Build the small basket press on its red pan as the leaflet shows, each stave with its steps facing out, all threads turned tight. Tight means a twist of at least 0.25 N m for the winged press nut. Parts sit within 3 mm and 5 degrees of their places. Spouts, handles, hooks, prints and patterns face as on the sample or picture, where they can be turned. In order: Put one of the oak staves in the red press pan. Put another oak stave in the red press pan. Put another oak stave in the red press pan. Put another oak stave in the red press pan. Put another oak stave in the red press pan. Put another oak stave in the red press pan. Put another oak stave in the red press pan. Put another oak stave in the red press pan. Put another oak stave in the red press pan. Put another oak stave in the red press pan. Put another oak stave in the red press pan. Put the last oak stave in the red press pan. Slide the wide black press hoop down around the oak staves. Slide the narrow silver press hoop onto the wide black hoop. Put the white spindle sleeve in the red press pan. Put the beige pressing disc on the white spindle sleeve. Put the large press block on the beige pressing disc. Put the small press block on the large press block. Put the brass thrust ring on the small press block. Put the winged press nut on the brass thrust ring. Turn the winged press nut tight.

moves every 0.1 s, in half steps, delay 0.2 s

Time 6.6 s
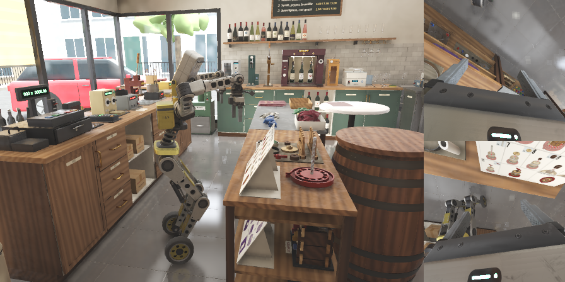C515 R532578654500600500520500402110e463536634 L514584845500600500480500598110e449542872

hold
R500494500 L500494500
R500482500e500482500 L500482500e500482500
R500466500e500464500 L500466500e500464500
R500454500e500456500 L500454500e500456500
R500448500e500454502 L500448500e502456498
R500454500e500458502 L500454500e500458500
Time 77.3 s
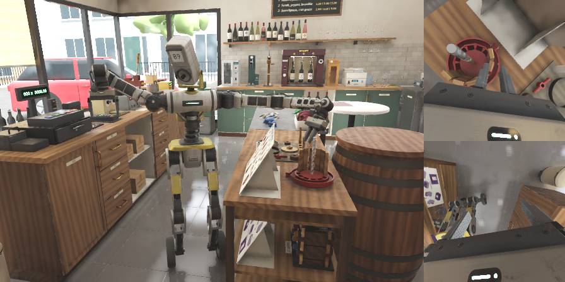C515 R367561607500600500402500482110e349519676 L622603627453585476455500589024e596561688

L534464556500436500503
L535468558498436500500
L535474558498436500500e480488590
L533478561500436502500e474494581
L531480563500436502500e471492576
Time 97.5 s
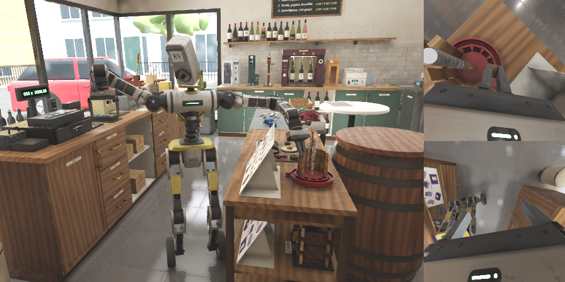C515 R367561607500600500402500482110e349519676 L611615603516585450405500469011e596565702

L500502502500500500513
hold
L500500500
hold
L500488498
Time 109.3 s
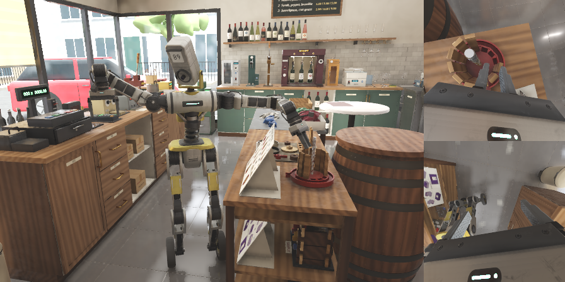C515 R367561607500600500402500482110e349520676 L617603604542585469441500420024e596563692

L519480612500456500503
L522484618500454500500
L527486619502452500500
L528488617502452502500
L528492617500452502500
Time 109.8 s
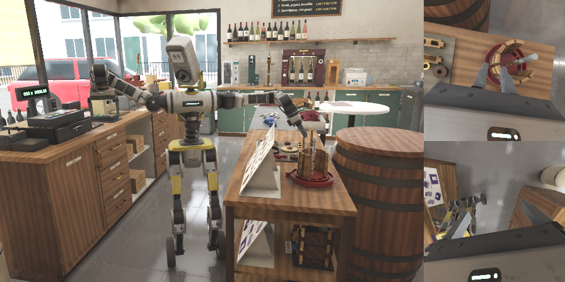C515 R367561607500600500402500482110e349520676 L622597633551585487477499403027e596557710

L531496618500452500500
L533498618502452500503
L536498615502452500500
L538500613500452500500e475490548
L538502613500452500500
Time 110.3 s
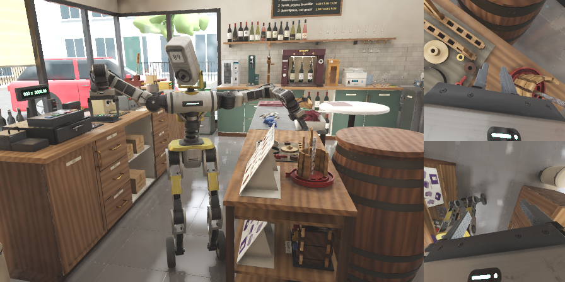C515 R367561607500600500402500482110e349520676 L631595665551585511522500402030e590550728

L540504612500452502500
L542506612502452502500
L543508610502452500500
L545510607500454500500
L549512606500454500500e497504505
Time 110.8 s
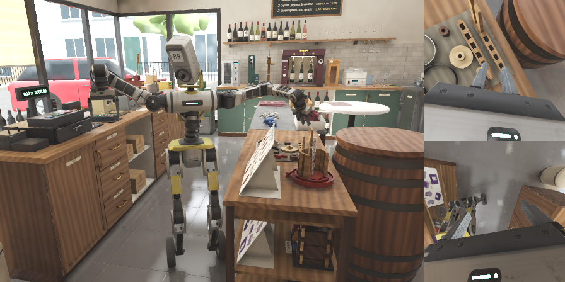C515 R367561607500600500402500482110e348519676 L643597696540585533563500423030e584546739

L550516604500452500500e507510492
L551522600500454500500e513512483
L554528595502456500500e524516466
L552536583502460500500e528522455
L544544566500468498500
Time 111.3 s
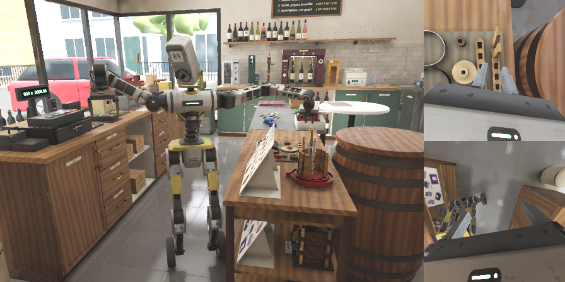C515 R367561607500600500402500482110e348520676 L657601725521586547591500458030e584547739

L531546543500478498500
L516548519
L507548503502498500500
L502544498
L499530496
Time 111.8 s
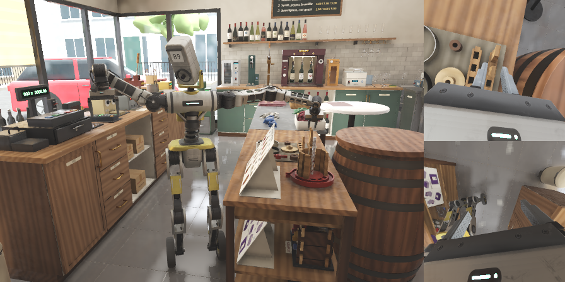C515 R367561607500600500402500482110e348520676 L666613738511585551598500479030e591553727

L500514498
hold
hold
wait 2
L500498500500500500470
hold
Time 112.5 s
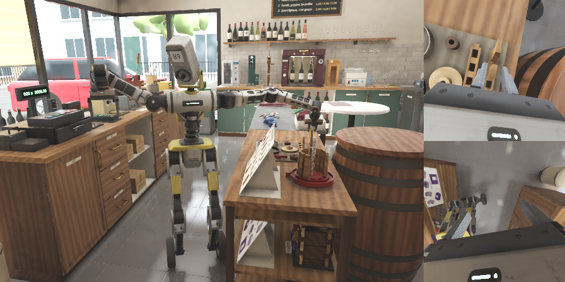C515 R367561607500600500402500482110e349520676 L666619737511585551598500479030e592555725

hold
hold
L500492500
L500474500
L499456494500502500500
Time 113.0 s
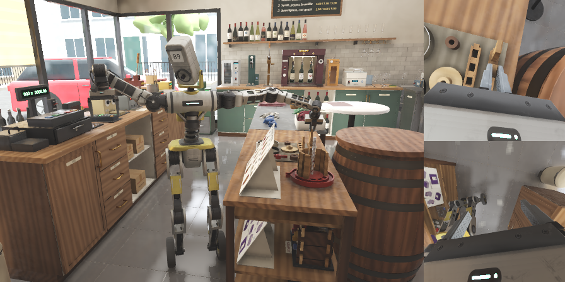C515 R367561607500600500402500482110e349520676 L666619737511585551598500479011e592555725

L499446484500504500500
L501438463500508500500
L499432435500514500500e498494502
L496430413500520500500
L495432399500524500500
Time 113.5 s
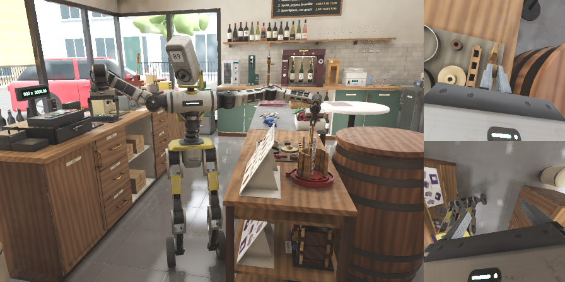C515 R367561607500600500402500482110e349520676 L666607733512585551597500476011e591551727

L494436391500526500500
L491442387500526500500
L488448384500526500500
L486454382500528500500
L486460382502530500500
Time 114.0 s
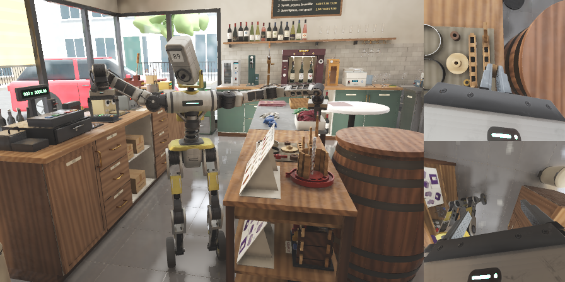C515 R367561607500600500402500482110e348519676 L664588706523585546589500455011e593551722

L484466383502528500500
L485474397500524500500
L486484425500518500500
Re500502500 L491490445500514500500e502498469
L491490449500514500500e501492473
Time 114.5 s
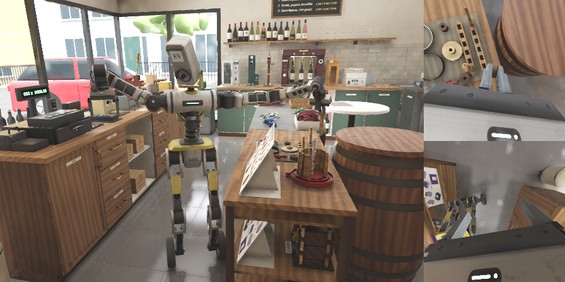C515 R367561607500600500402500482110e348519676 L659578676535585540575500434011e596556706

L486484423498520500500e499488455
L478486394500526500500e500492439
L473490381500530500500e494494434
L468496378500532500500
L467500378500534500500
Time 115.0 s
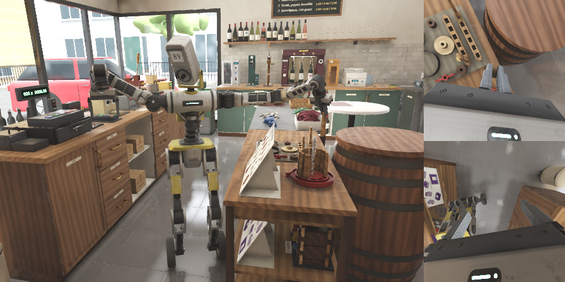C515 R367561607500600500402500482110e348520676 L655574656541585533563500422011e596555694

L467506380500534500500
L465514383500532500500
L461520383500532500500
L462524394498530500500
L464526407498528500500
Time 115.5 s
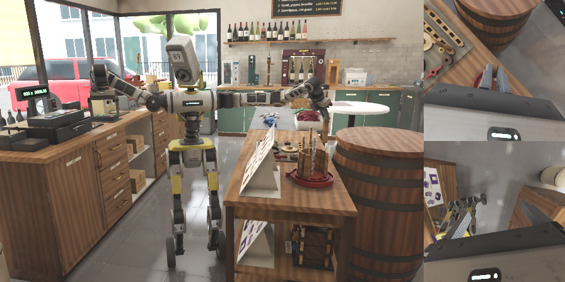C515 R367561607500600500402500482110e348520676 L645575623549585519536501407011e592554675

L466530417500528500500
L467536419500526500500
L460548416500528500500
L454560416498532500500
L457568429498532500500
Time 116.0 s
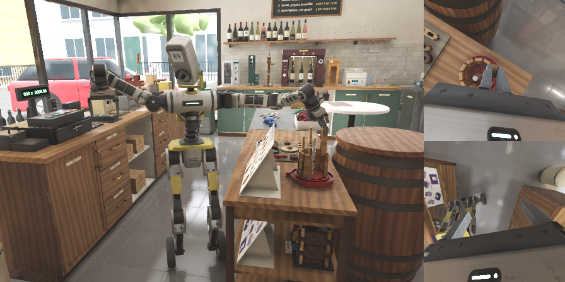C515 R367561607500600500402500482110e348520676 L634583597552585506509501400011e586556661

L461572451500528500500
L472568481500520500500
L484558510500514500500
L497544533500508500500
L503532546500504500500
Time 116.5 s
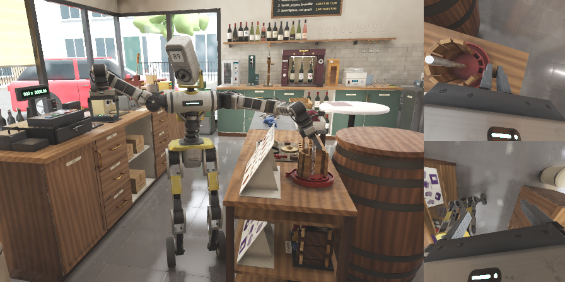C515 R367561607500600500402500482110e348520676 L623601582552585492483501401011e583564657

L505522546
L506514538
L504508522
L502502508
hold
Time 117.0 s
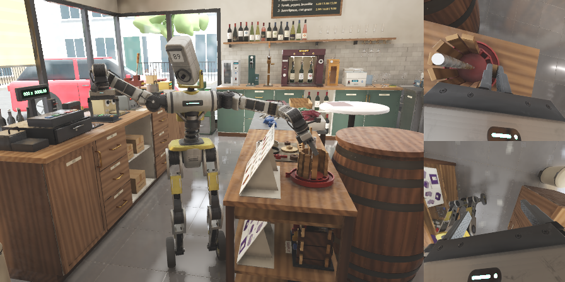C515 R367561607500600500402500482110e348520676 L624610592552585489479501402011e590568670

hold
hold
L500506500498500500500
L498514498
L500518500
L500520500
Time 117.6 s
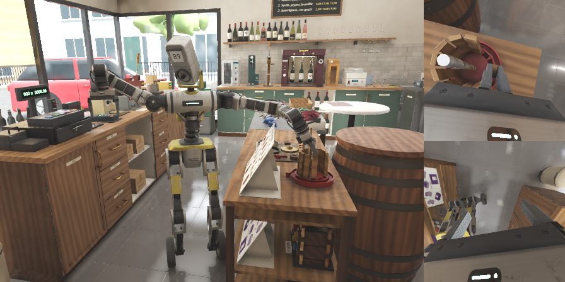C515 R367561607500600500402500482110e348520676 L624611593551585489479500402011e590568671

L500522500
L500520500
hold
hold
L500504500
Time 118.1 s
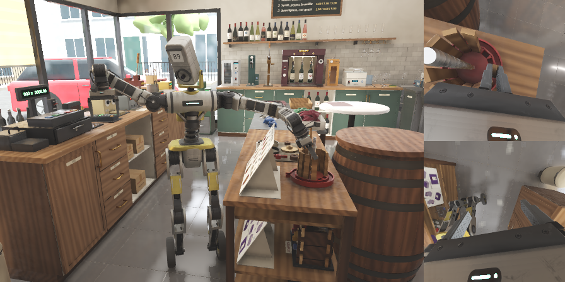C515 R367561607500600500402500482110e348520676 L624616593551585489479500402011e590570671

L500504500500500502500
hold
L500500500500500500500
hold
hold
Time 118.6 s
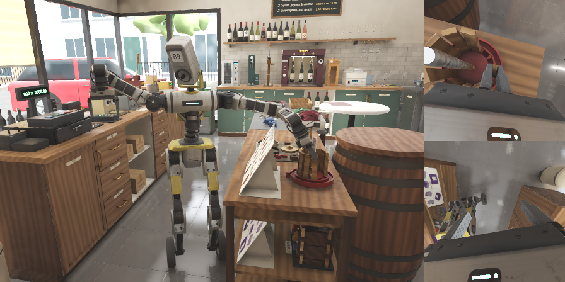C515 R367561607500600500402500482110e348520676 L624616593551585489479500402011e590570671

hold
L500500500500500500513
hold
hold
L500488500
L500470500500500502500
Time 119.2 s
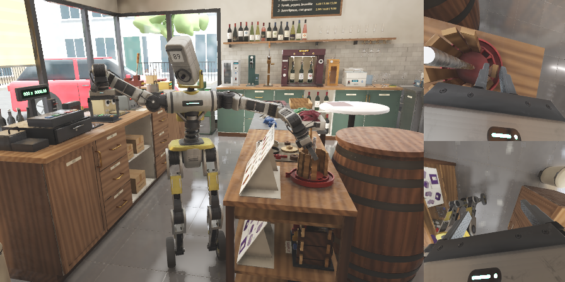C515 R367561607500600500402500482110e348520676 L624616593551585489479500402024e590570671

L503450504
L510436508500498500500
L523434522500492500500
L538436537500486500500
L549446551500482500500
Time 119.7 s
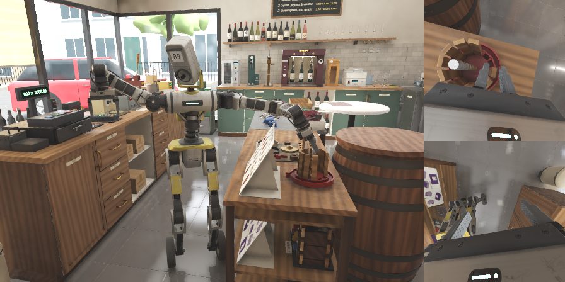C515 R367561607500600500402500482110e348520676 L625604594551585489480500402024e590567671

L555456558500482500500
L562466571500478500500
L567470584500472500503
L567476596502468500500
L566482603502468500500
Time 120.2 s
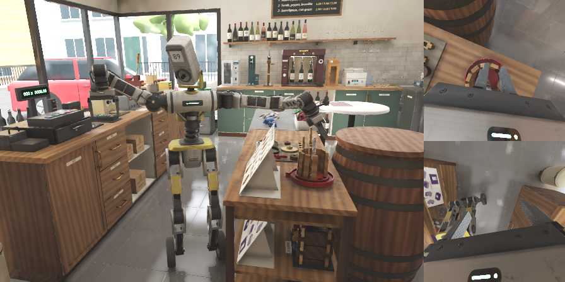C515 R367561607500600500402500482110e348520676 L640591610552586499499500400024e593561677

L563488605500468500500
L559494608500466498500
L554498611500466498500
L550500612500466500500
L544504615500466500500
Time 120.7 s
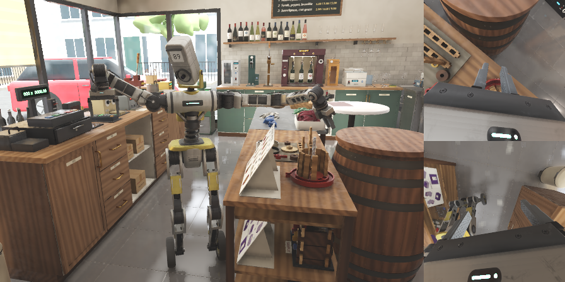C515 R367561607500600500402500482110e348520676 L658588639550585515530500405027e596559689

L539508617502468500503
L533508618502466500500
L528510617500466500500
L522514618500466500500
L519516621500466500500
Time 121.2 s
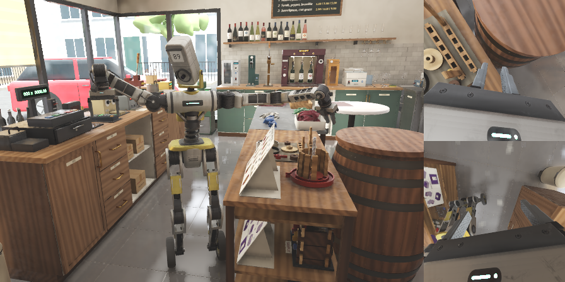C515 R367561607500600500402500482110e348520676 L670589671542585531559500419030e596557702

L513518620500468500500
L509520621500468500500
L502522620500468500500
L498524619500468500500e491496537
L492526620500468500500e491502535
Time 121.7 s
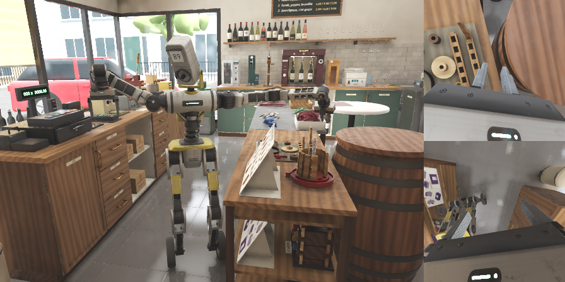C515 R367561607500600500402500482110e348520676 L675594704530585542581500442030e595555714

L488530619500468500500
L483534616500470500500
L478536611500472500500
L476538593500476500500
L480540570500482500500
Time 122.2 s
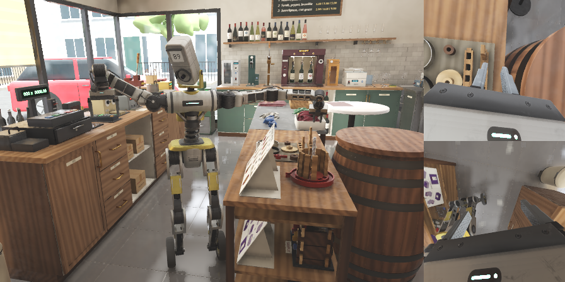C515 R367561607500600500402500482110e348520676 L672603736517585549595500468030e593554723

L488542541500490500500
L493544518
L498542502
L500538498
L500524498
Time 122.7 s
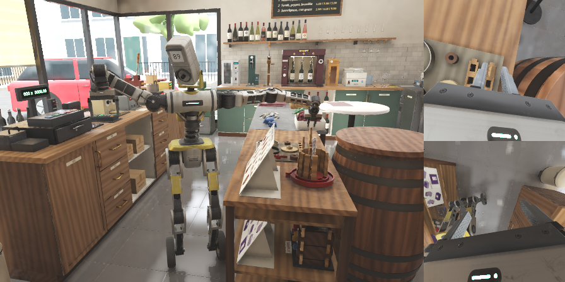C515 R367561607500600500402500482110e348520676 L669615750511585551598500479030e591556726

hold
hold
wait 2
L500500500500498500470
hold
hold
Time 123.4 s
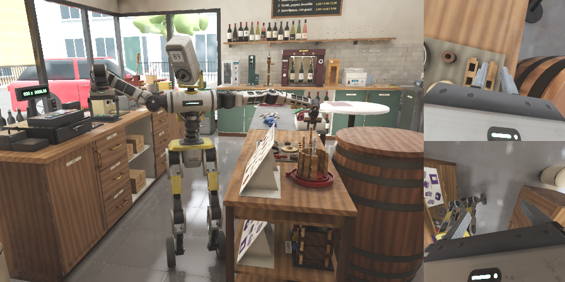C515 R367561607500600500402500482110e348520676 L669619750511585551598500479030e592557725

hold
L500494498
L500476498
L502460498
L504450489500502500500
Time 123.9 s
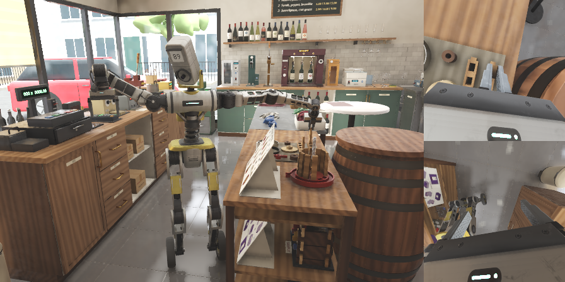C515 R367561607500600500402500482110e348520676 L669618750511585551598500480011e592557725

L512444469500506500500
L522442440502510500500
L529444412502516500500
L529450396500520500500
L527456386500526500500
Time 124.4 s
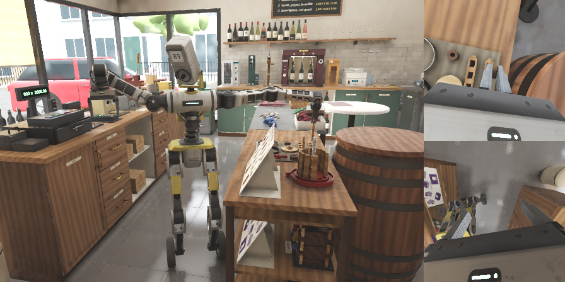C515 R367561607500600500402500482110e348520676 L671604743513585550597500476011e592553723

L524462381500530500500
L522468379500534500500
L518472378500536500500
L513476377502538500500
L507480376502538500500
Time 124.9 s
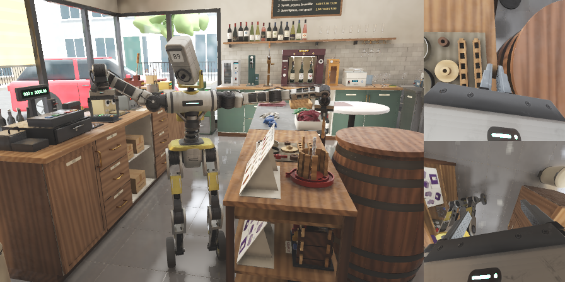C515 R367561607500600500402500482110e348520676 L677593712525586545588500452011e596555710

Re500500500 L501482377500540500500e502500461
L497486378498540500500
L493488379498540498500
L487494376500538498500
L481498377500536500500
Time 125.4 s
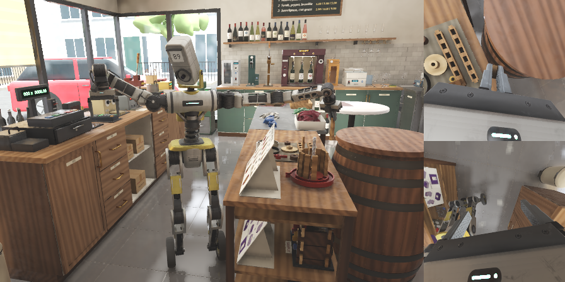C515 R367561607500600500402500482110e348520676 L678587678539586534565500424011e596557697

L476500376500532500500
L470502377500528500500
L462506377498522500500
L457510380498514500500
L451516382500506500500
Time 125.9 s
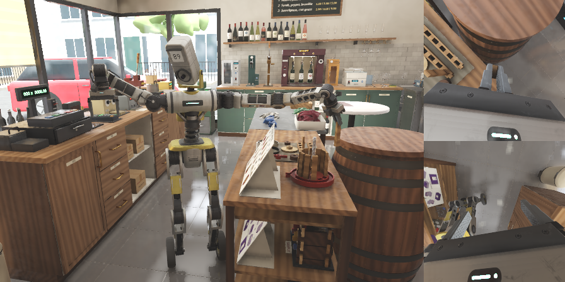C515 R367561607500600500402500482110e348520676 L671586644549585519537500407011e595558682

L446520387
L441524394
L444524409
L453520430
L460518445
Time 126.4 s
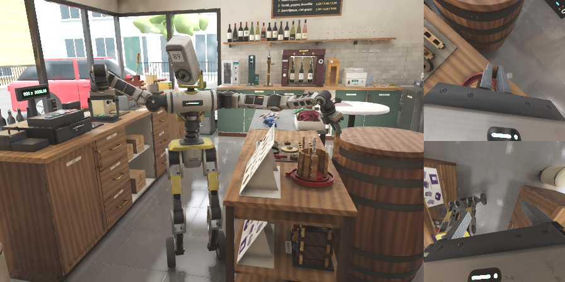C515 R367561607500600500402500482110e348520676 L657591613549586516531500405011e585558660

L462520453
L458526454
L447536452
L442542455
L448544478
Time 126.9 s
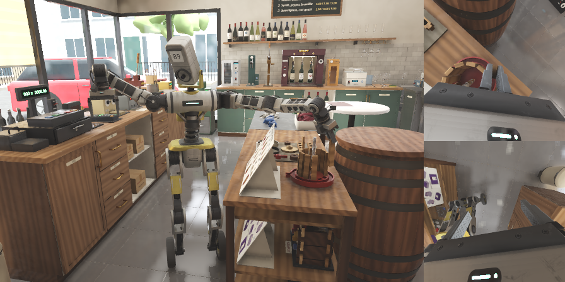C515 R367561607500600500402500482110e348520676 L644597597549585516531499405011e576558647

L465542499e527532531
L481536516e530526539
L490526520
L497512513
hold
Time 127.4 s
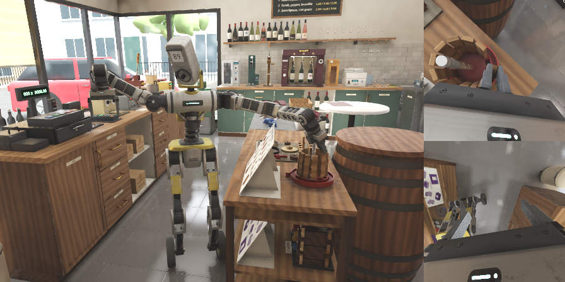C515 R367561607500600500402500482110e348520676 L632608593550585516531499405011e578566651

hold
hold
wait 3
L500498498
hold
hold
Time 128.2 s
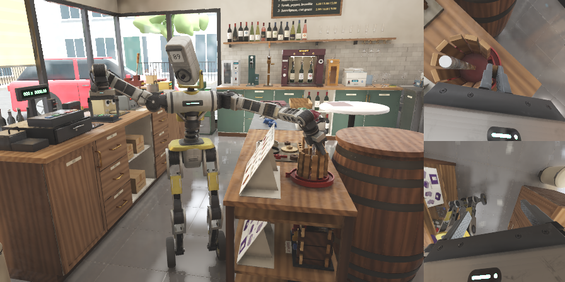C515 R367561607500600500402500482110e348520676 L632610594549586516531500405011e580567653

L502500500
hold
hold
L500506500
L500514500
L502518500
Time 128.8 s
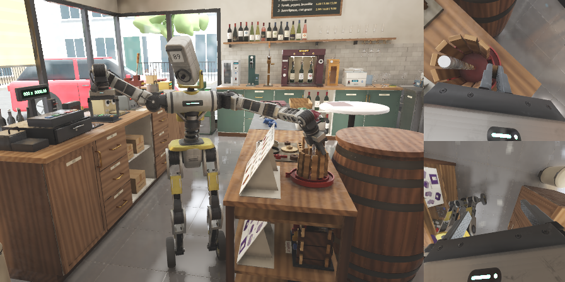C515 R367561607500600500402500482110e348520676 L632610594549586516531500405011e580567653

L500520500
L500520500
L500522500
L500514500
hold
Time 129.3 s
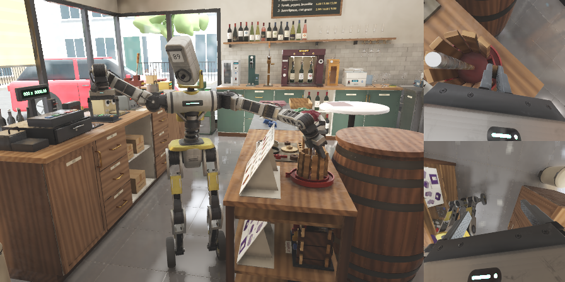C515 R367561607500600500402500482110e348520676 L632614594550585516531500405011e579569653

hold
hold
L500502498500500500513
hold
hold
hold
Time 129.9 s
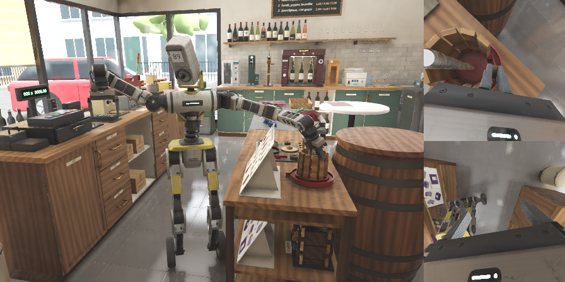C515 R367561607500600500402500482110e348520676 L632616594550585516531500405016e579570653

L500492500
L500474500
L503454505
L509436514
L521426530
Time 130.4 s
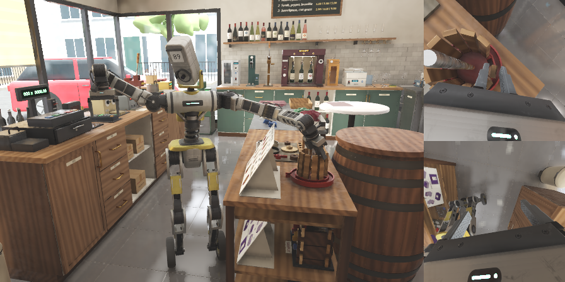C515 R367561607500600500402500482110e348520676 L632614594550585516531500405024e579569653

L535426552
L545430570
L551436579
L550444573
L538458555
